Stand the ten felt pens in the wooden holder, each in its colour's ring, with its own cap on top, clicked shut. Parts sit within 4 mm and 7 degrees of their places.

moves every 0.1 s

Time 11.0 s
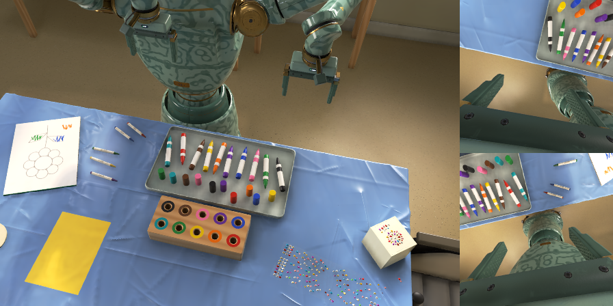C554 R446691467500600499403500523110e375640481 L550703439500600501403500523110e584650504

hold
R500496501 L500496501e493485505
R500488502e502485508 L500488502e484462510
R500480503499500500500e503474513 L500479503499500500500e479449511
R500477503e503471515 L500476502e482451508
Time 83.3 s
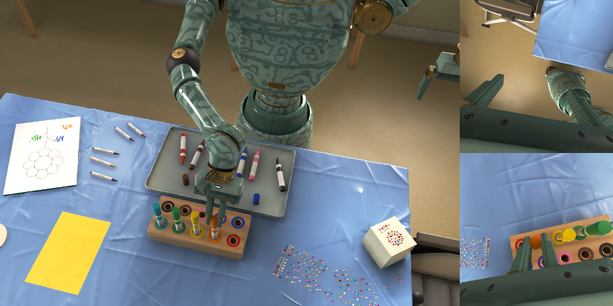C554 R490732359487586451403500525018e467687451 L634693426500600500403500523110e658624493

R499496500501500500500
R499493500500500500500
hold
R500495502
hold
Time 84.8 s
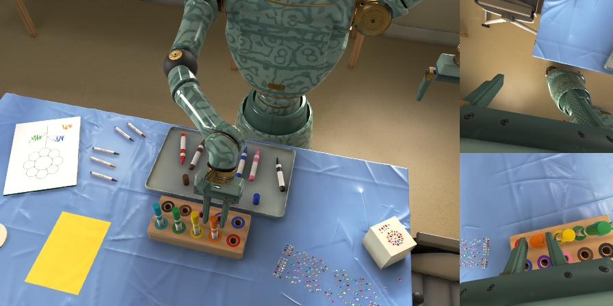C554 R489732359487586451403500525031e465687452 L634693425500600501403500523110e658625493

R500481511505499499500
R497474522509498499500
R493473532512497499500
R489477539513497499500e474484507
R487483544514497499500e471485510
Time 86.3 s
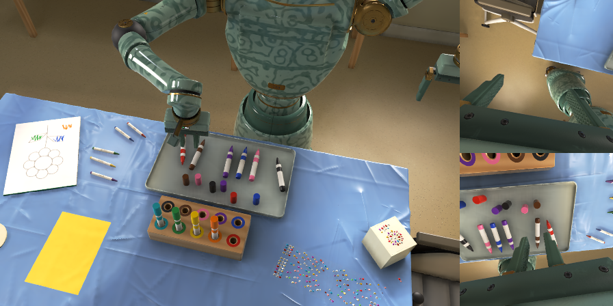C554 R470726418496599511400496507027e430677470 L634693425500600501403500523110e658625493

R484527539514497498500
R485532536514497499500
R487536532515497499500
R489538527515497499500
R492536520514497499500
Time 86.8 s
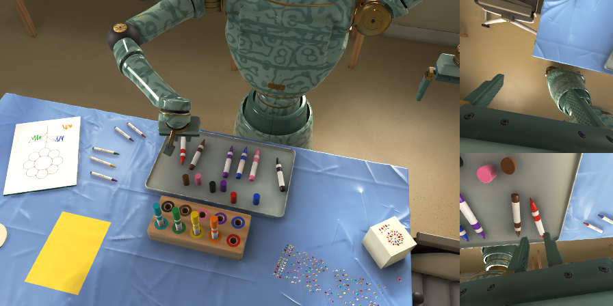C554 R463743435498593536400497501027e425685476 L634693425500600501403500523110e658625493

R495532512513497499500e509521494
R498524506512497499500
R500516503510497499500
R500508501
hold
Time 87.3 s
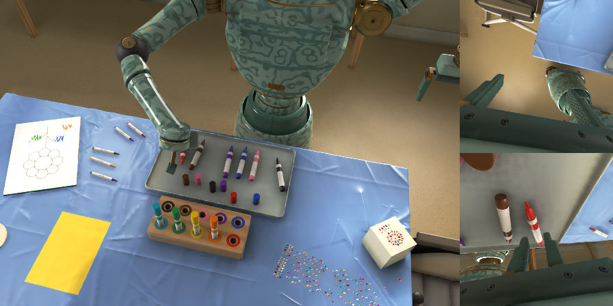C554 R462755438497585553400499495027e430692472 L634693425500600501403500523110e658625493

hold
hold
R500507500
R500514500
R500516500
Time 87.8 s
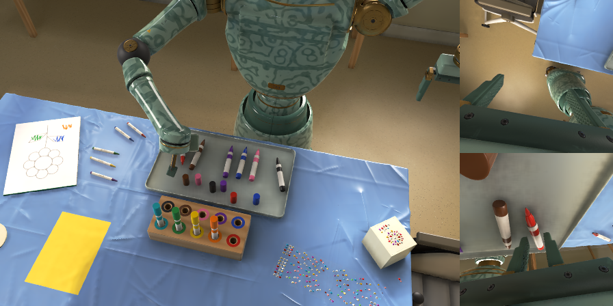C554 R462759438497585552400499495027e430694472 L634693425500600501403500523110e658625493

R500512500
R500506500
hold
hold
R500500501500500500473
hold
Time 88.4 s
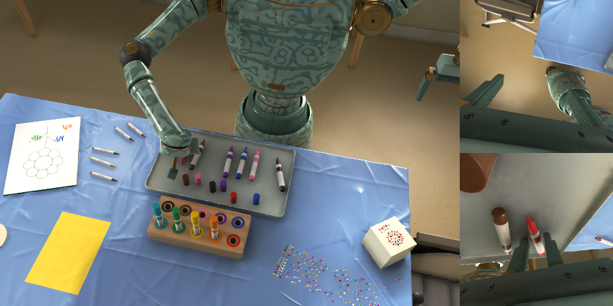C554 R462761438497585552400499495022e431696472 L634693425500600501403500523110e658625493

hold
hold
R500498499499501500500
R502491495493501500500
R506483489486502501500
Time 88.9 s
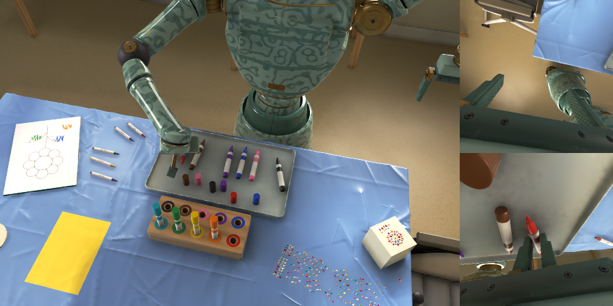C554 R462759437497588547400499497014e430695473 L634693425500600501403500523110e658625493

R511477480482503502500
R514475471481503502500
R517477466482502501500
R518479464481502501500
R518481464481503502500e509499491
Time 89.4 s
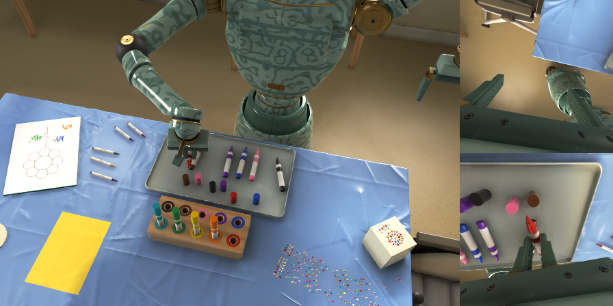C554 R470747421496599515400495503014e430690472 L634693425500600501403500523110e658625493

R519482463481503502500
R519484463481503502500
R519484462481502501500
R519484462481502501500
R519485462481502502500
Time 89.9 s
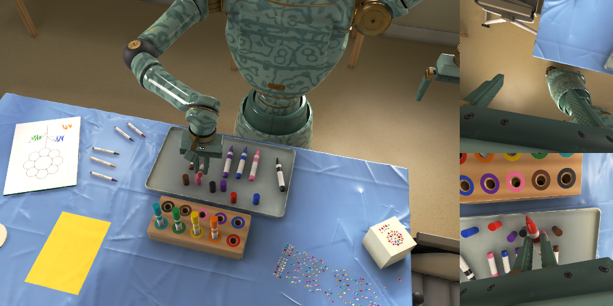C554 R480739401493598483401494509014e436690466 L634693425500600501403500523110e658625493

R519487462481503502500
R519487462481503502500
R519488462481502502500
R520489461480502502500
R520490461480502502500
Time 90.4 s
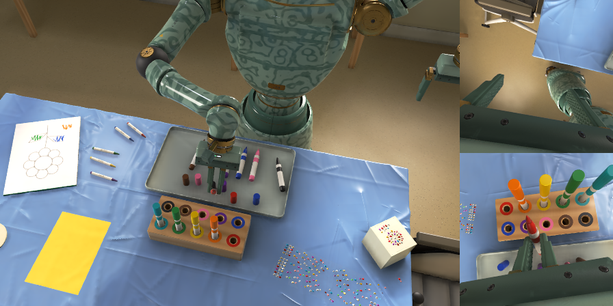C554 R490733381488587452401495516014e446692460 L634693425500600501403500523110e658625493

R519491461481503502500
R519493460481503501500
R520495461481502502500
R518499465480502502500
R514503471481502502500
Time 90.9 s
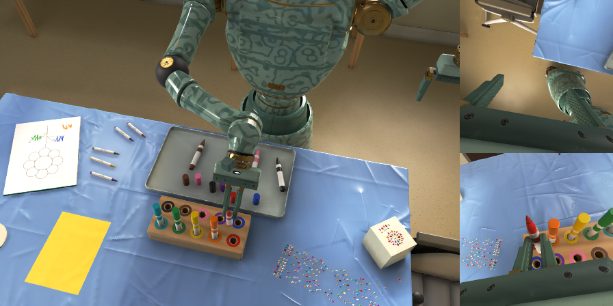C554 R500730361482566427402498522014e459695455 L634693425500600501403500523110e658625493

R509507480483502502500
R505508489486502501500
R502507496491501501500
R500503500
R500501501
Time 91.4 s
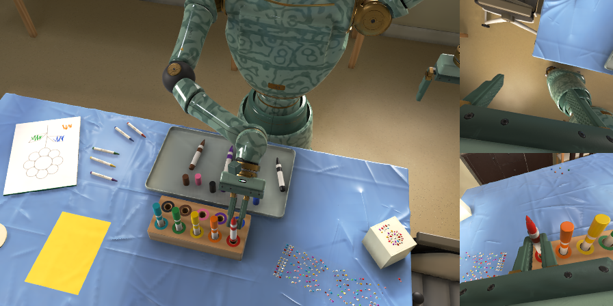C554 R502733357480552417403500524014e463700455 L634693425500600501403500523110e658625493

hold
R500501501
R500503501
R500506502
R500509502
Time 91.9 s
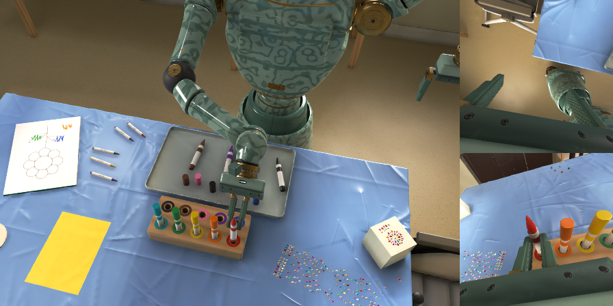C554 R502735357480553417403500524014e463701455 L634693425500600501403500523110e658625493

R500511501e501502500
R500514500
R500516501
R500515501
R500512501500500500516
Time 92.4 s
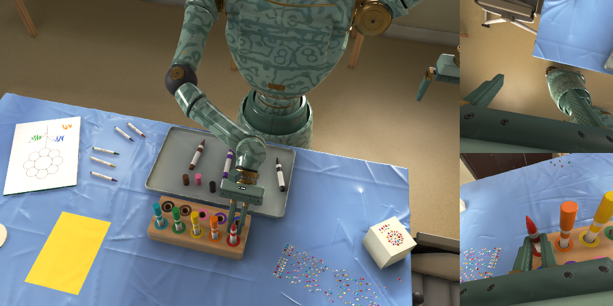C554 R502742357479553417403500524014e464704456 L634693425500600501403500523110e658625493

hold
R500502501
hold
hold
R500499500
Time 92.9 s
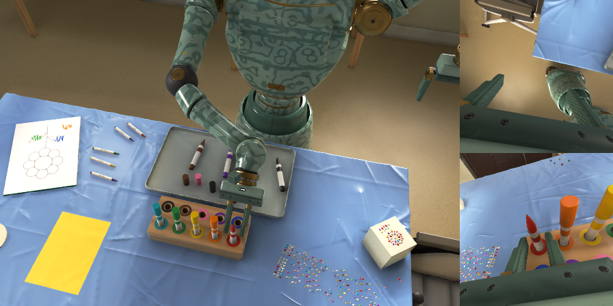C554 R502744357479553417403500524030e465704456 L634693425500600501403500523110e658625493

hold
hold
hold
hold
hold
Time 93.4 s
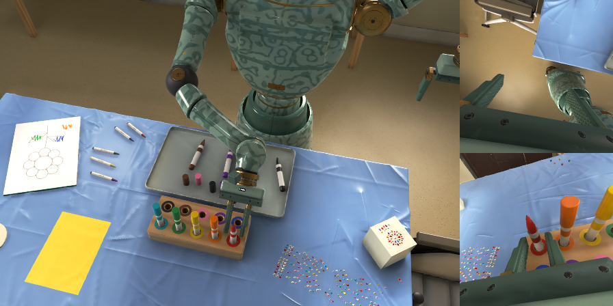C554 R502743357479553417403500524030e465704456 L634693425500600501403500523110e658625493

hold
R500501511505500499500
R500502522509500498500
R500503530511500497500e483499505
R499504532512500497500e483499505
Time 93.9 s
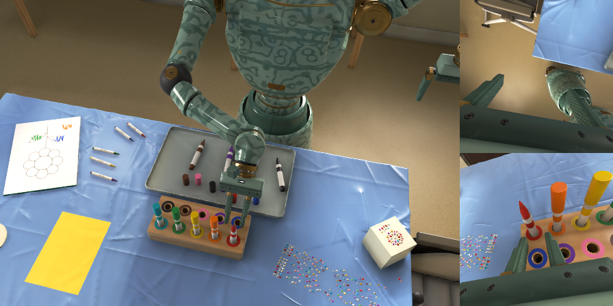C554 R502745366481563424403500524030e460705457 L634693425500600501403500523110e658625493

R499505533512500497500e484500505
R500506533512500497500e486501506
R500505533512500497500
R500505533512500497500
R500506533512501497500
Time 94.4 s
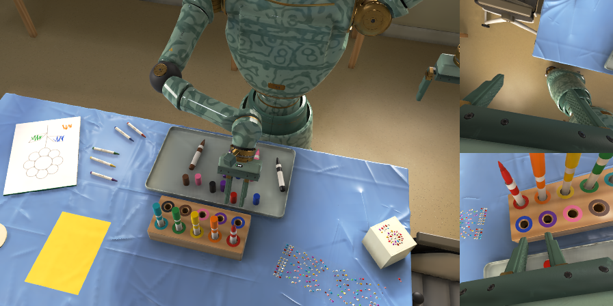C554 R502747383486578439403501524030e453705461 L634693425500600501403500523110e658625493

R499507532512501498500
R499507525511500498500
R500506517509500498500
R500504509506500499500
hold
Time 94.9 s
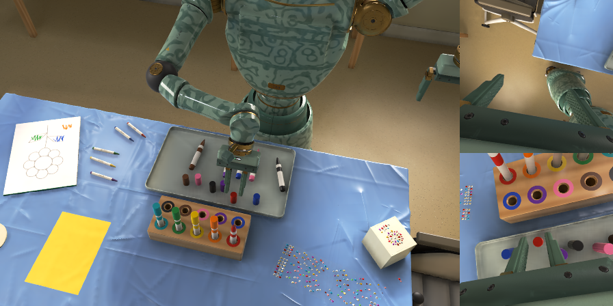C554 R502750392488586451403500524030e450706462 L634693425500600501403500523110e658625493

hold
hold
R500509500
R500518500
R500521500
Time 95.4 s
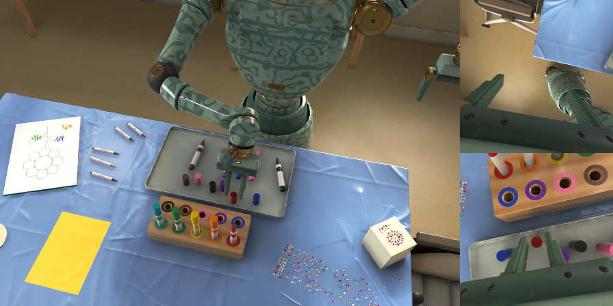C554 R502755392488586451403500524030e451707463 L634693425500600501403500523110e658625493

R501516500500500499500
R500509501
hold
hold
R501499500500500500470
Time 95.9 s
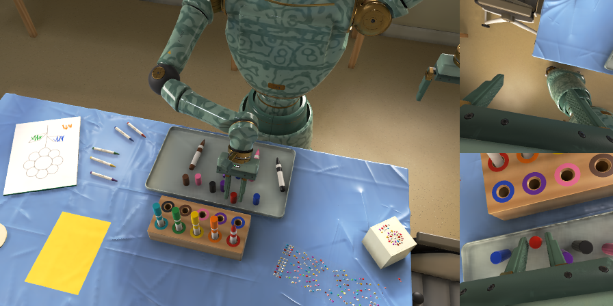C554 R502759392488586451403500524030e451710464 L634693425500600501403500523110e658624493

hold
hold
hold
R500498500
R500489499
R500478496e499487494
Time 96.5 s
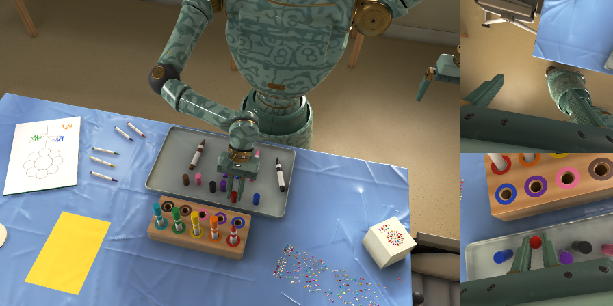C554 R502756391488587451403500524018e451709463 L634693425500600501403500523110e658625493

R499468490e501480490
R499462482
R500461475
R500463471
R500466468
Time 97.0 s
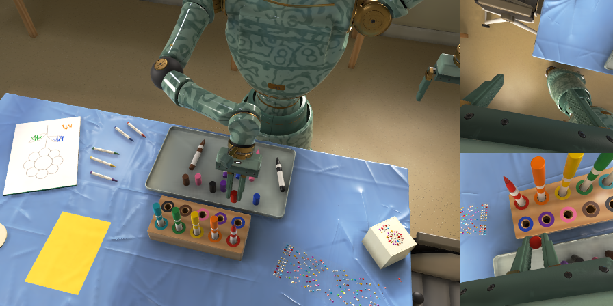C554 R502737380488587452403500524018e455698457 L634693425500600501403500523110e657625493

R499469466
R500472463
R500474462
R500478465
R499482470
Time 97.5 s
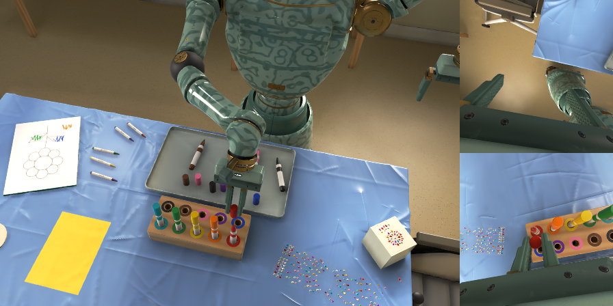C554 R502725362488587452403500524018e470688451 L634693425500600501403500523110e657625493

R499489477
R500494484
R500498492
hold
hold
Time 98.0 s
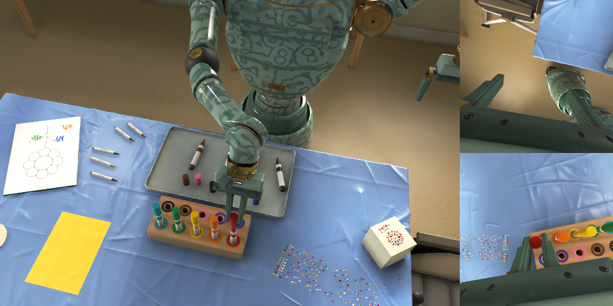C554 R502722356488587452403500524018e480683449 L634693425500600501403500523110e657625493

hold
R500507501
R500514501499500500500
R499518501
R499519501
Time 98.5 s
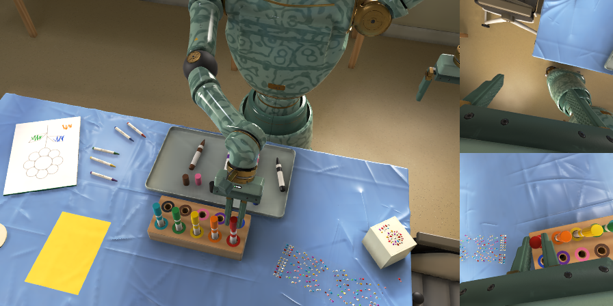C554 R501728356488586451403500524018e479686450 L634693425500600501403500523110e658625493

R500518501
R500517501501500500500
R500517500502500500500
R499522501504500499500
R499525501
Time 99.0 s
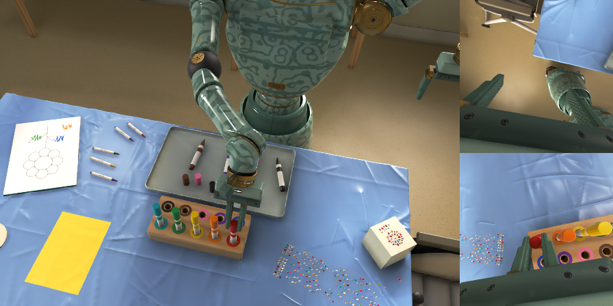C554 R502732356488586451403500524018e481688450 L634693426500600500403500523110e658624493

R499524500
R499510500502500500500
R499496501501500500500
R498493500500500500500
hold
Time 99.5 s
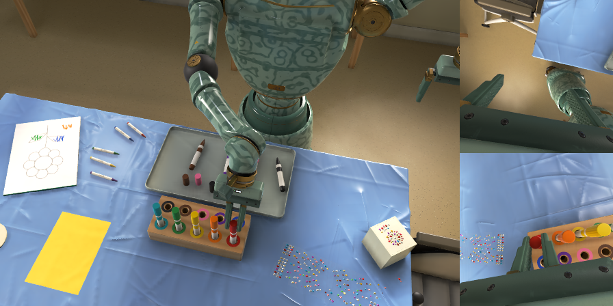C554 R501731356488587451403500524018e480688450 L634693425500600501403500523110e657625493

R500495502
hold
hold
hold
hold
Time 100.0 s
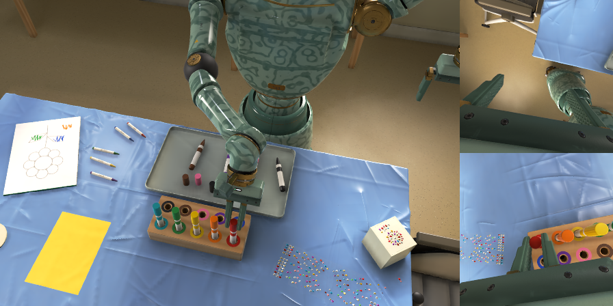C554 R501730356488586451403500524018e479688450 L634693425500600501403500523110e657625493

R500503501
R500506500500501500515
R500505500
hold
R500500501
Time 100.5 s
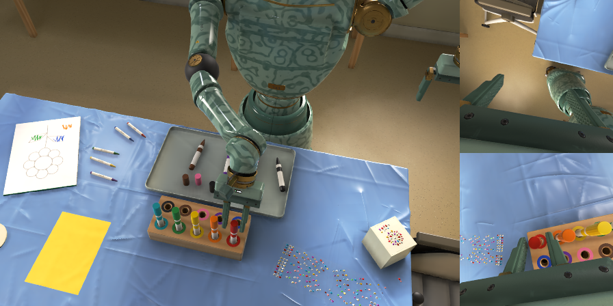C554 R501732356488586451403500525033e480689450 L634693425500600501403500523110e657625493

R501499502500499500494
R504497509e486500502
R509495518499498500500
R514498530499497500500
R519504538499495500500
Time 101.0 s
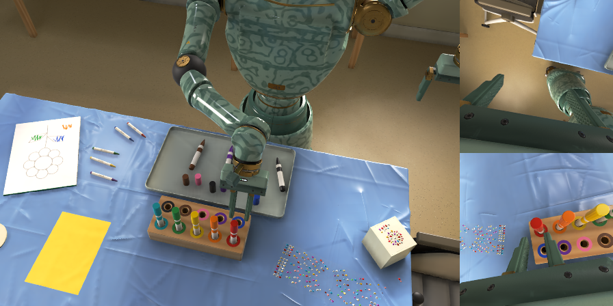C554 R506731365489586449402500521027e471691451 L634693425500600501403500523110e658625493

R523509541498495500500
R524513541498495500500
R524515542499495500500
R523515541499494500500e489512507
R524516541498494500500e492511506
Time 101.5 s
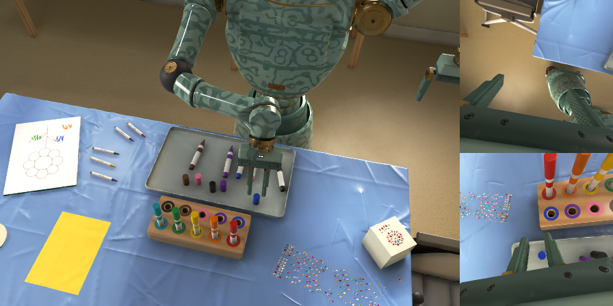C554 R518738385494583445401500511027e461699455 L634693425500600501403500523110e658625493

R524517541498495500500
R524519540499495500500
R524519539499495500500
R524519539498494500500
R523519538498494500500
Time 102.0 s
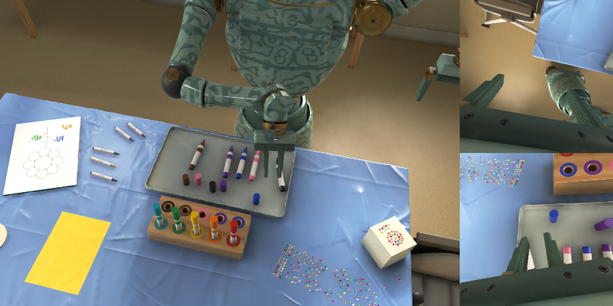C554 R531748406500581441400501501027e461707458 L634693425500600501403500523110e658624493

R520518533499495500500
R516515527499495500500
R512512519498495500500
R508509513499496500500
R504505507
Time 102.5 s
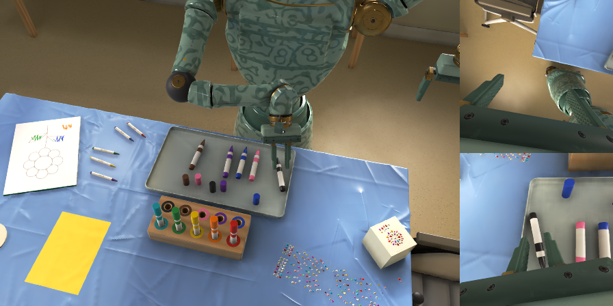C554 R538755417504580440400500494027e463713460 L634693425500600501403500523110e658624493

hold
hold
hold
R499507500499500501500e500500499
R499514500
R500515500
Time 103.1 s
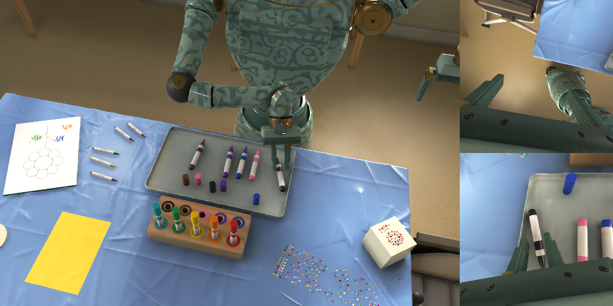C554 R538758417504579439400499494027e464714461 L634693425500600501403500523110e658625493

R500512500
R500507501
hold
hold
R500499500500500500473
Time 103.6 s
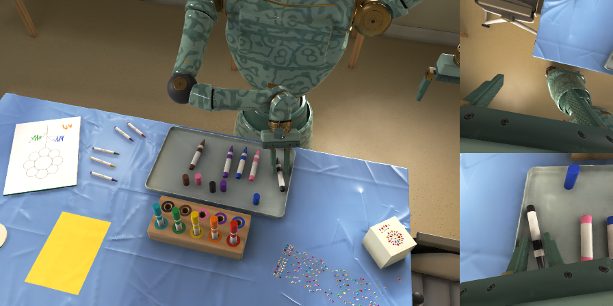C554 R538761417504579439400499493027e464716461 L634693425500600501403500523110e658625493

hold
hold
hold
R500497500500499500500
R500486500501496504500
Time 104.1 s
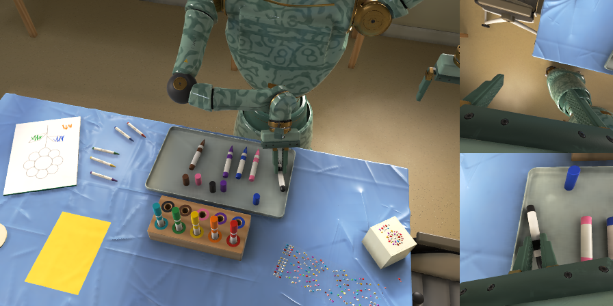C554 R538760417504579439400499492014e464716461 L634693425500600501403500523110e657625493

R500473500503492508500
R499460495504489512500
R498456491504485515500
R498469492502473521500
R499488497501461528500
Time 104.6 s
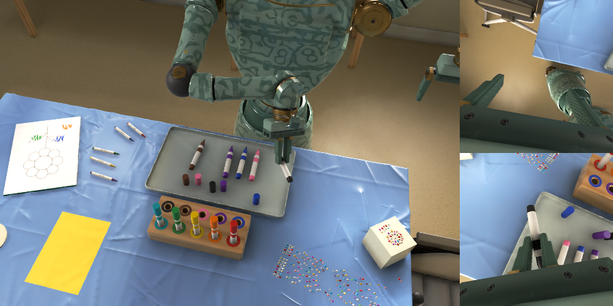C554 R537744414500583444413472459015e465702455 L634693425500600501403500523110e657625493

R499499500500454531500
R500500500500452532500
R500499500500452532500
R497499500500455530500
R484496494501468525500
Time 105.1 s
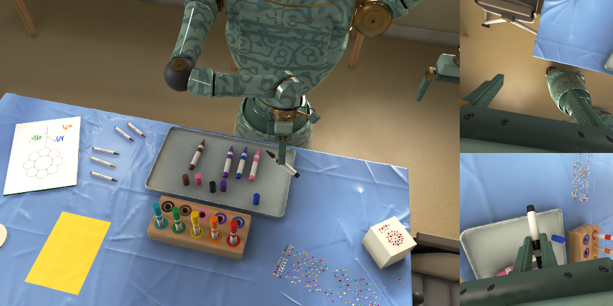C554 R536744414499583444493444417014e465695453 L634693425500600501403500523110e657625493

R470494488501483519500
R461492484502491516500
R457492483502492516500
R456491483501492515500
R457492483501492515500
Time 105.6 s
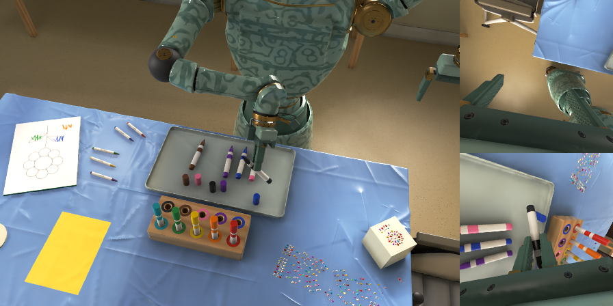C554 R515740405485582445524449417014e455688455 L634693425500600501403500523110e658625493

R457492483501492515500
R457492483501492516500
R456492483501492516500
R456492483501492515500
R457492483501492515500
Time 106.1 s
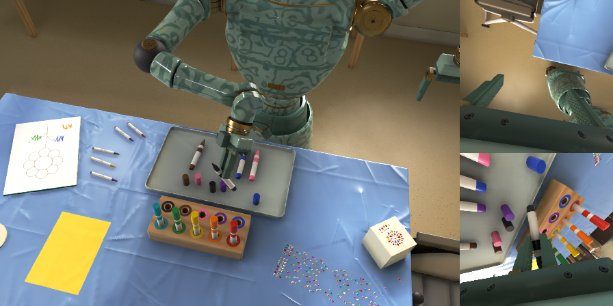C554 R492736396471577444549461422014e445684459 L634693425500600501403500523110e658625493

R457492483501492515500
R457493482501492516500
R456493483501492516500
R456494483501492515500e487494509
R457494483501492515500
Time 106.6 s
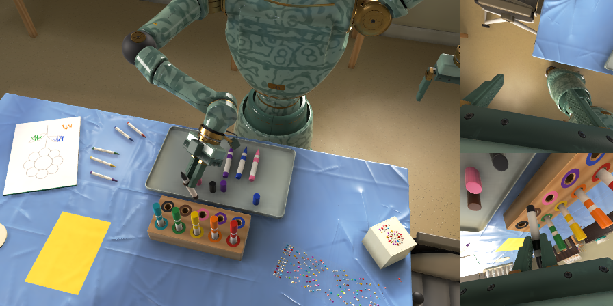C554 R469732387458569441568480429014e437682464 L634693425500600501403500523110e658625493

R463496485501492515500
R469498488501492515500
R477500491501493514500
R485502495501494511500
R493502498500497506500
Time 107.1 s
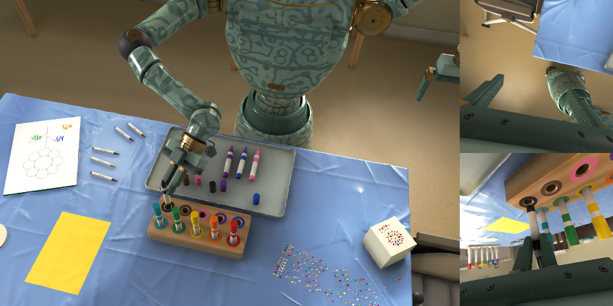C554 R456732382451560437578499438014e434682467 L634693425500600501403500523110e658625493

R498500500500499502500
hold
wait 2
R500500500
R500502500
R500504500
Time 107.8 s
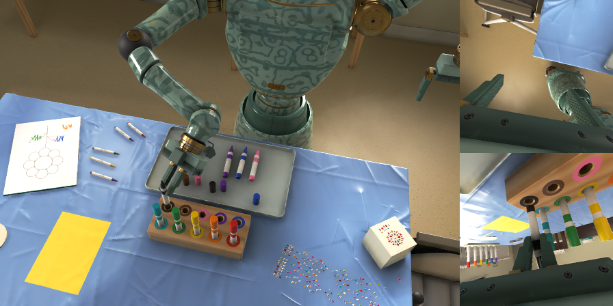C554 R456733382451560437579499438014e434682467 L634693425500600501403500523110e658624493

R500507500
R500510501
R500513501
R500516500
R500516500
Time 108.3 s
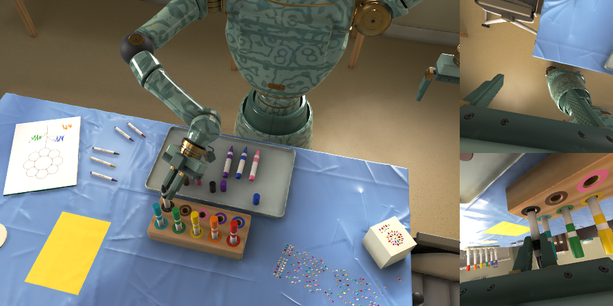C554 R456739381451560437579499438014e435685466 L634693425500600501403500523110e658624493

R501514501
R501509501500499500516
R500504501
hold
hold
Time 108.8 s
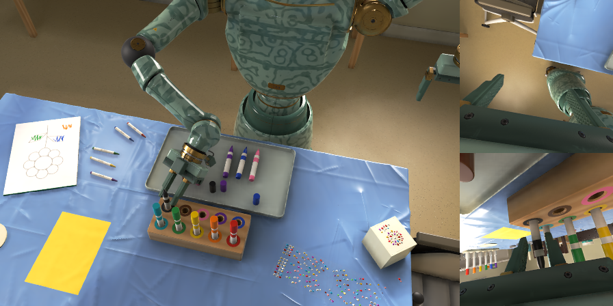C554 R456743382451560436579500439030e436688466 L634693425500600501403500523110e658625493

hold
hold
hold
hold
R501498502500501500495
